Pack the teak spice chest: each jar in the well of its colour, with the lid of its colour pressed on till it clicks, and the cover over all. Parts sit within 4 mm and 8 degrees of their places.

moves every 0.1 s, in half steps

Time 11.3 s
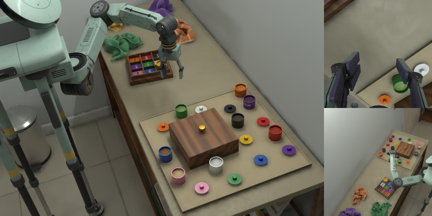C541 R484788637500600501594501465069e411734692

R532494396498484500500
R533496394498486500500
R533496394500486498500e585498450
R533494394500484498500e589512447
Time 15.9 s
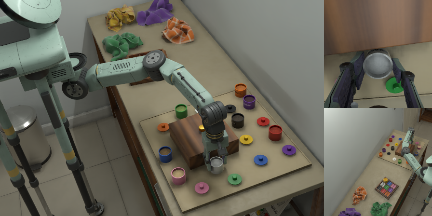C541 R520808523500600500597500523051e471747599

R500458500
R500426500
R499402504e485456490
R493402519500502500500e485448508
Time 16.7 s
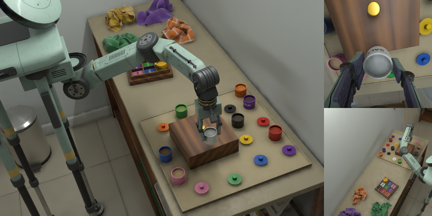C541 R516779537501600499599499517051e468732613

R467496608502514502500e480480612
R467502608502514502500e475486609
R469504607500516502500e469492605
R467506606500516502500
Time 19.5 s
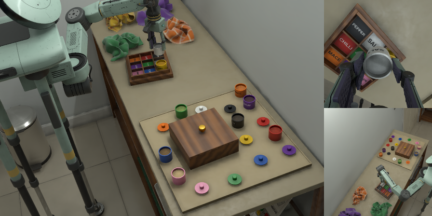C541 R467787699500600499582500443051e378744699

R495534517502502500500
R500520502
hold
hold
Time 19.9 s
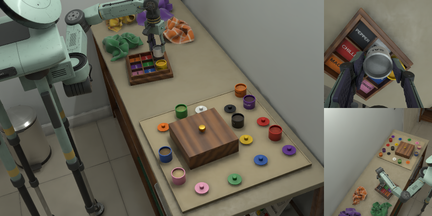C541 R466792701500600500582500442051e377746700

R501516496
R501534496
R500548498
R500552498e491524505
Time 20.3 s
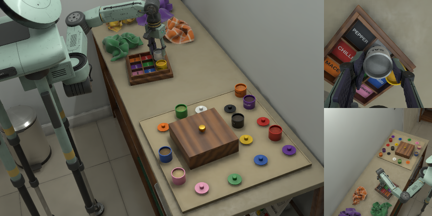C541 R466799701500600500582500442051e377750701

R498540498e491516503
R500520500e496508501
R500506502
hold
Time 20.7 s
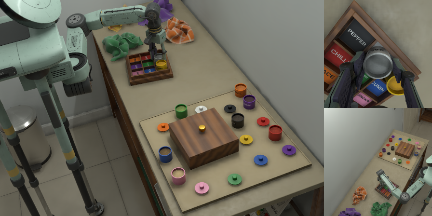C541 R466804701500600500582500442051e376752701

R500500500
hold
R500500500500500500512
hold
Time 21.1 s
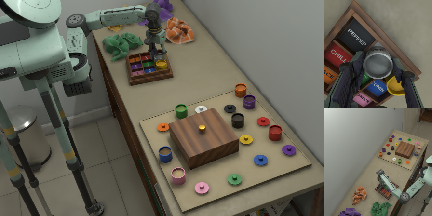C541 R466805701500600500582500442054e376752701

hold
hold
hold
hold
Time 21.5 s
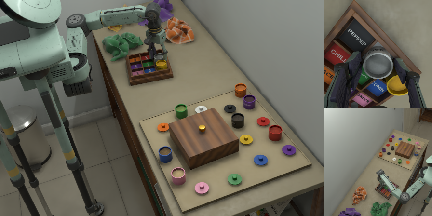C541 R466805701500600500582500442063e376752701

R500482500500500500506
R503462496
R514444478
R529434458e533460493
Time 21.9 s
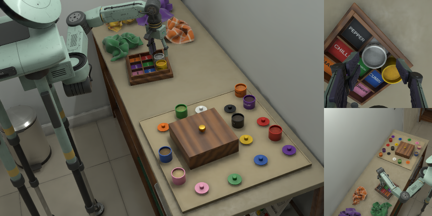C541 R468795698500600500582500442069e378749701

R544448436e552460492
R555468420e562474493
R560488412e570482493
R561498410e575486489
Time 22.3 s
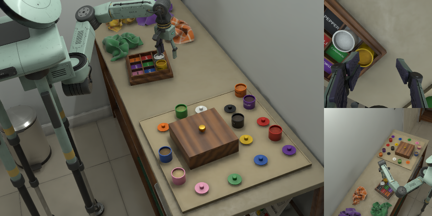C541 R480789681500600500582501442069e391742699

R561500410e573488487
R561500410e580490482
R560502412e578490478
R560502414e577490474
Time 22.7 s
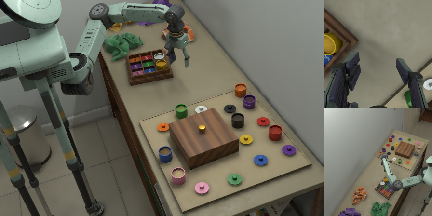C541 R493790661499600500582501442069e408739695

R560500412e580494470
R560500412e578496466
R558502416e575496461
R560502412e578496453
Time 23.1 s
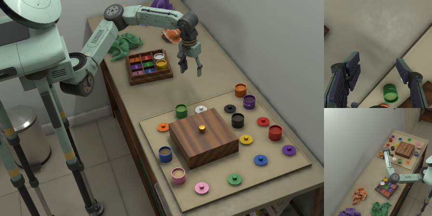C541 R507790642499600500582501442069e426738687

R561502410e579498448
R560502412e573500445
R560500414e570502440
R558500414e567504436
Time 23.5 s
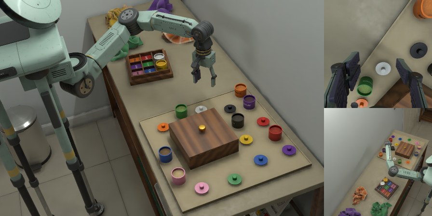C541 R520790622499600500582501442069e444738674

R560502414e566504429
R560502412e563506423
R560502414e559508418
R560502414e554510413
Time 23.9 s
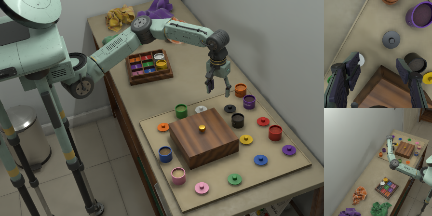C541 R533790603499600500582501442069e458739656

R560506412e551512405
R560512414e546518400
R555522422e539522403
R547532432
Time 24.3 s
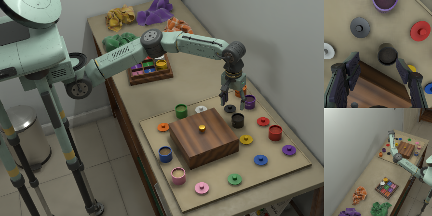C541 R545794584499600500582501442069e469743634

R528536462
R510532489
R504518503
R502506502
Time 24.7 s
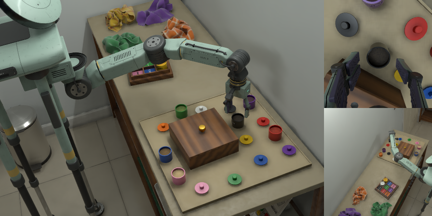C541 R548799581500600500582500442069e471747628

hold
hold
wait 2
R500512500
R500526500
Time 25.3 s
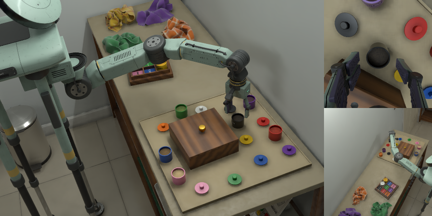C541 R548800581500600500582500442069e471748628

R500536500
R500538500
R500528500
R500514500
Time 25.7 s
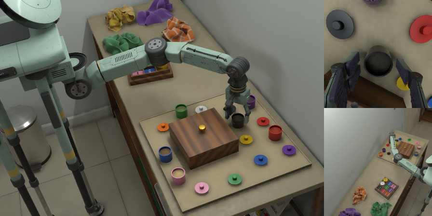C541 R548807581500600500582500442069e472751630

R500506500
hold
hold
hold
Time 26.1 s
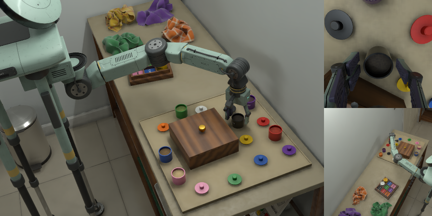C541 R548808581500600500582500442069e472752630

R500500500500500500460
R500500500500500500460
R500500500500500500460
R500500500500500500460
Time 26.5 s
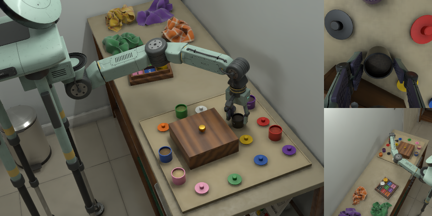C541 R548808581500600500582500442059e472752630

R500500500500500500460
R500500500500500500460
R500500500500500500490
R500500500500500500490
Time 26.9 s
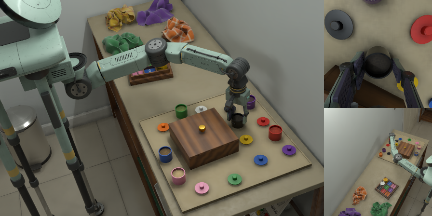C541 R548808581500600500582500442051e472752630

R499490504500500500490
R495474509e495482509
R481462529e487470534
R462458559e472466573
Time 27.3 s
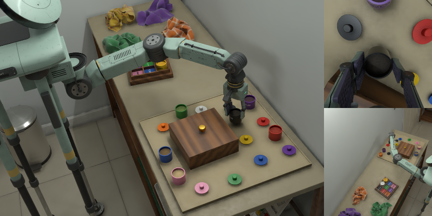C541 R545802586500600500582500442051e470748633

R449462583e461468597
R443472592e452476602
R441482594e448486597
R441486594e441486592
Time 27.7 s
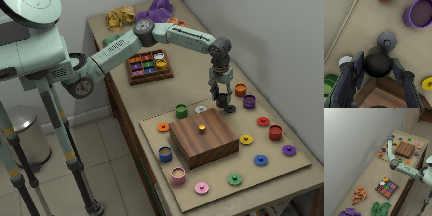C541 R532797606501600500582499442051e460743655

R438488598e436486587
R440488596e433486579
R441488594e430490574
R440488596e426492569
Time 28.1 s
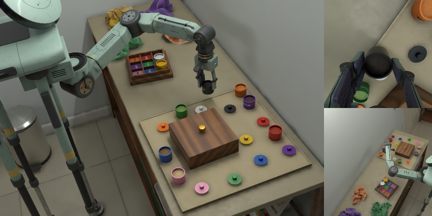C541 R519794627501600500582499442051e445740673

R441488594e423494563
R440488596e422496557
R440488596e419498552
R440488596e420498546
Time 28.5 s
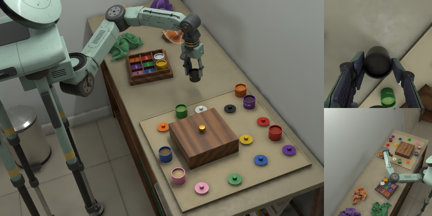C541 R506792647501600500582500442051e428739686

R440488596e419502542
R441488594e420502534
R440488596e418502530
R440488596e423502524
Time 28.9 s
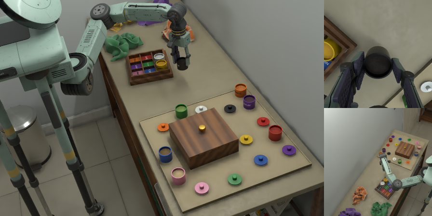C541 R493789668500600500582500442051e410739694

R441488594e424504521
R441488594e425506517
R443490592e431504512
R440488596e434504508
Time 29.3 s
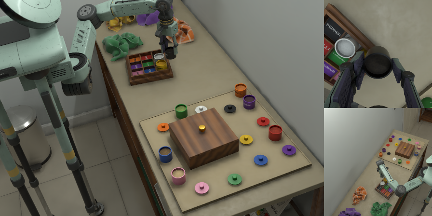C541 R480787689500600500582500442051e393740698

R443490594e441506505
R443492594e445508504
R443500590e449510502
R446514587e453518503
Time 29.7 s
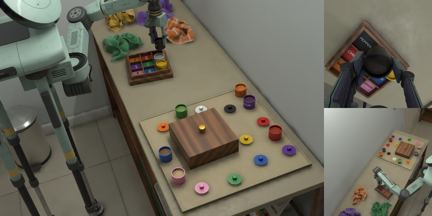C541 R468786709500600500582500442051e381742699

R460526565e467518503
R481532531e481518503
R495526507e493514503
R500514500e498502500
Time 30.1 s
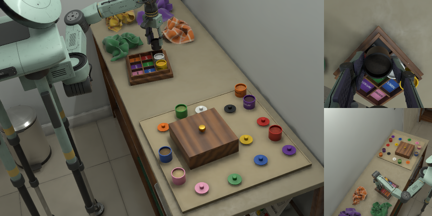C541 R464792716500600500582500442051e376746700

hold
hold
hold
R500516500
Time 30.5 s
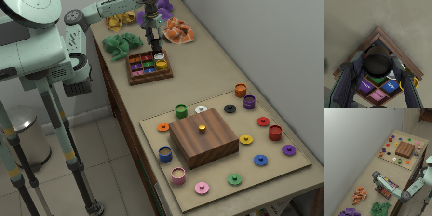C541 R464792716500600500582500442051e376746700

R500534498
R500548498
R500552500
R500540500
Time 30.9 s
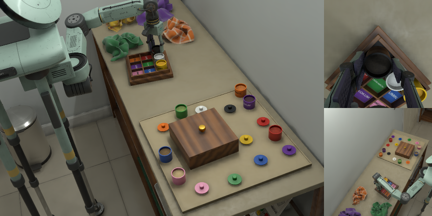C541 R464803716500600500582500442051e375751701

R500520500
R500508500
hold
hold
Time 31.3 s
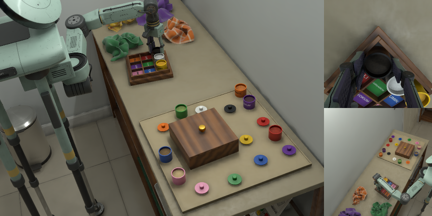C541 R464804716500600500582500442051e375753701

hold
R500500500500500500512
hold
hold
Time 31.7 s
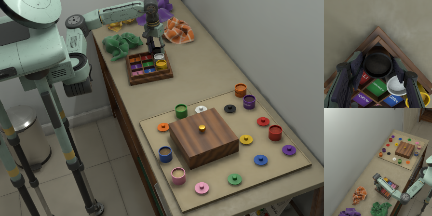C541 R464804716500600500582500442058e375753701

hold
hold
hold
R500482498500500500506e500486498
R501460494e501476496
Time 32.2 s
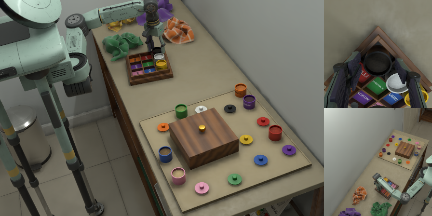C541 R464802715500600500582500442067e375752701

R503442470e501470494
R503436442e499464492
R503454415e499468492
R504472399e501476494
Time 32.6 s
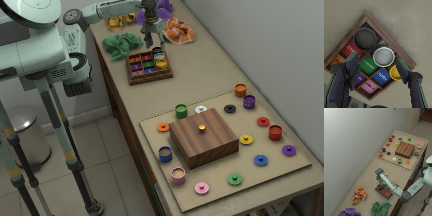C541 R464791701500600501582500442069e375745700

R505488391e507486497
R507496390e512486498
R507502390e521484497
R505502389e527482496
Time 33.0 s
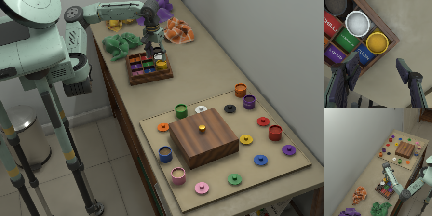C541 R466790680500600501582501442069e378741699

R505502389e533484497
R505500391e539484496
R505500389e546480493
R505502389e552478490
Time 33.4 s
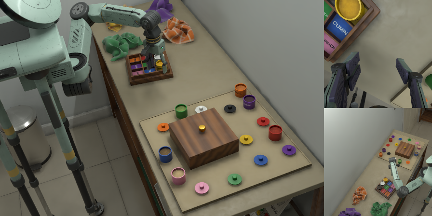C541 R467790653500600501582501442069e387736697

R505502387e568496494
R507500390e580508494
R507502392
R507502392e588502479
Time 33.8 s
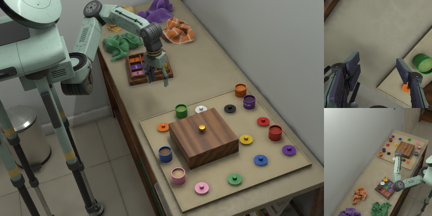C541 R468790629500600501582501442069e403735695

R505500391e595510474
R505500389e597502464
R507502392e602510457
R507502392e599506449
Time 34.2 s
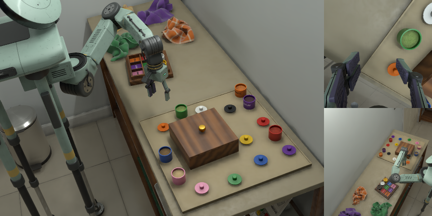C541 R469790605500600501582501442069e425736687

R505502391e593496438
R505500393e594508432
R505500391e589508423
R507502392
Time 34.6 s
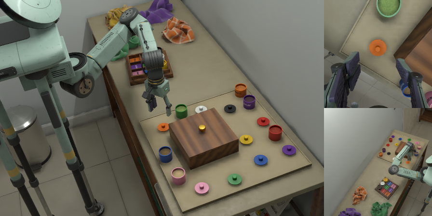C541 R470790581499600501582501442069e446736671

R505500389
R505500391e565502407
R507504392e564518403
R506510394e554518403
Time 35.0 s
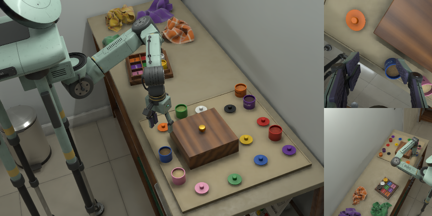C541 R471791557499600501582501442069e461736649

R506520398e541512407
R505530418e528510423
R504534450
R501532482
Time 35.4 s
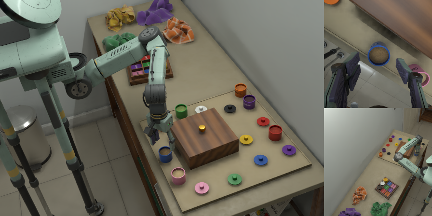C541 R472797542499600501582501442069e468739632

R502518500
R502506502
hold
hold
R500512500
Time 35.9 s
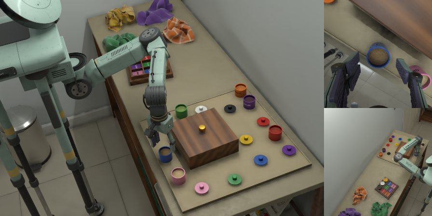C541 R472799542500600500582500442069e468740632

R500526500
R500536500
R500538500
R500530500
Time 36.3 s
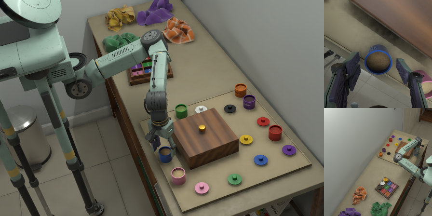C541 R472805542500600500582500442069e469744632

R500514500
R500506500
hold
hold
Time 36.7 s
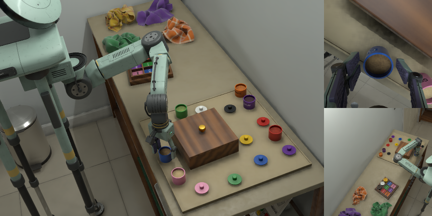C541 R472808542500600500582500442069e470745632

hold
R500500500500500500460
R500500500500500500460
R500500500500500500460
R500500500500500500460
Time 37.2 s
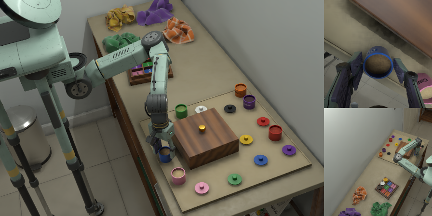C541 R472808542500600500582500442055e470745632

R500500500500500500460
R500500500500500500490
R500500500500500500490
R500500500500500500490
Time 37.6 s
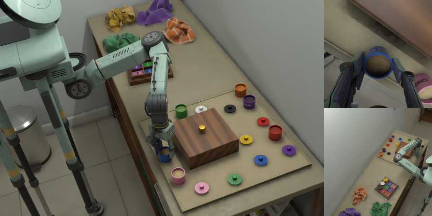C541 R472808542500600500582500442051e470745632

R500490500
R500472500e494480501
R499446508e489468508
R496422524e482462522
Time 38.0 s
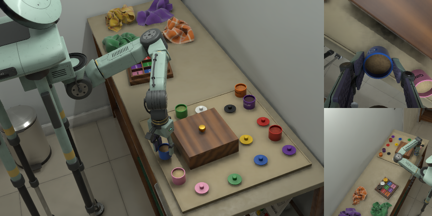C541 R472802543500600500582500442051e468741633

R495424548
R490438577
R487462597
R488478605
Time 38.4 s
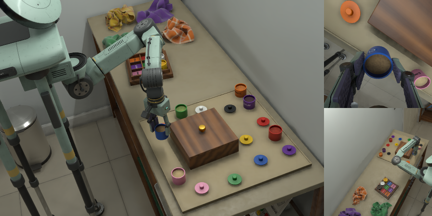C541 R470789558500600499582499442051e462736648

R487488611e446506601
R487492611
R485492609
R485492607
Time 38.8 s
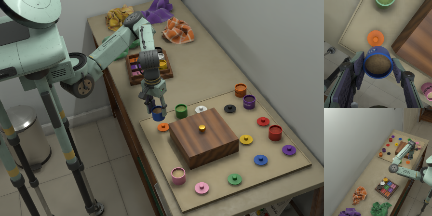C541 R467786582500600499582499442051e449739669

R487494609
R487494609e409506575
R485492609e394492572
R485490609e395502563
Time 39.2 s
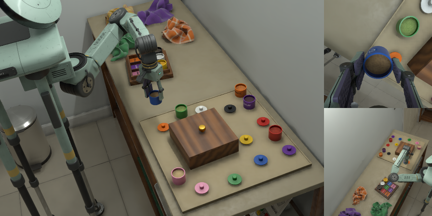C541 R464784605500600500582500442051e429742687

R485492611e384496555
R487494607e388496543
R488492605e388490531
R487492609e391494523
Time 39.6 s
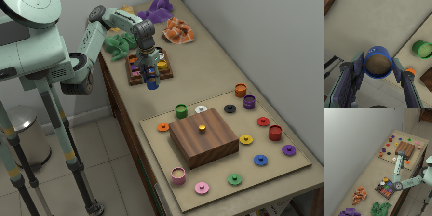C541 R461783629500600499582500442051e404742697

R485492611e393490514
R485492609e399494509
R487492607e409484498
R487492607e424492496
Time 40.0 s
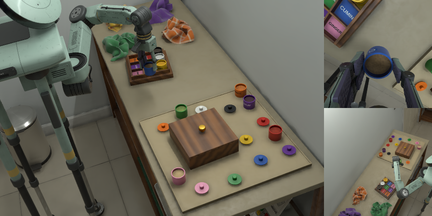C541 R458781653500600499582500442051e382740699

R487496607e438508498
R487504607e441494491
R489522599e449498492
R489542581e465522501
